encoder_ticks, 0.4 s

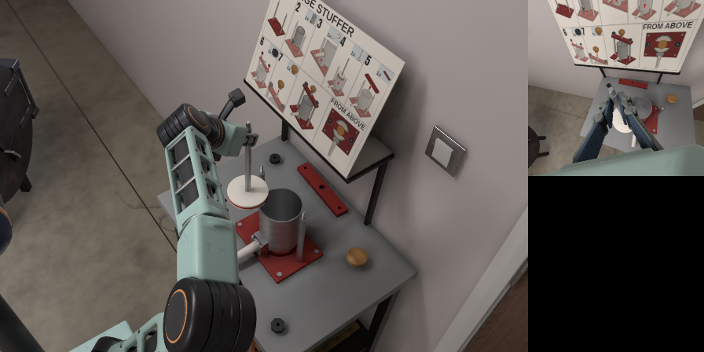R joints 54 34 115 115 111 -52 -121, 482 281 412, 64 33 -70, 45 -89 0, 13. Torso joints 325. Base. Camera 62 -400 1224, 37 53 -76, 83 -56 1
2660,2435,3354,3359,3306,1459,675,13,325,0,0,2048

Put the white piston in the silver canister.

2654,2478,3266,3318,3279,1489,609,0,326,0,0,2048
